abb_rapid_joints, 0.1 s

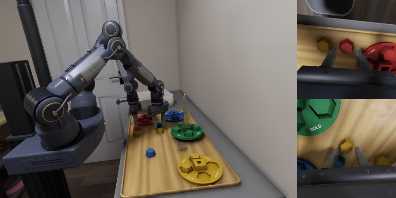R joints -44 73 -16 74 -1 47 98, 474 112 859, -1 0 -100, -87 -49 1, 44. L joints -22 44 -24 129 -19 12 22, 339 180 859, 0 0 -100, 0 100 0, 51. Torso joints 579. Base. Camera 406 -795 1289, 2 96 -29, 99 -6 -10
T_ROB_R: MoveAbsJ [-43.7,73.1,-16.3,73.7,-0.5,46.6,98.0], vmax, fine, tool0;
T_ROB_R: g_MoveTo 44.4;
T_ROB_L: MoveAbsJ [-22.1,43.9,-24.2,129.0,-18.5,11.6,22.4], vmax, fine, tool0;
T_ROB_L: g_MoveTo 50.7;
Set_torso [578.6];
Set_base [0.0,0.0,0.0];

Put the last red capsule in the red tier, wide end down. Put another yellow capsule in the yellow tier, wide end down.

T_ROB_R: MoveAbsJ [-43.0,74.3,-16.0,73.9,-0.5,44.7,97.4], vmax, fine, tool0;
T_ROB_R: g_MoveTo 51.4;
T_ROB_L: MoveAbsJ [-21.0,46.7,-23.9,128.4,-18.7,9.2,22.1], vmax, fine, tool0;
Set_base [0.1,0.0,0.0];
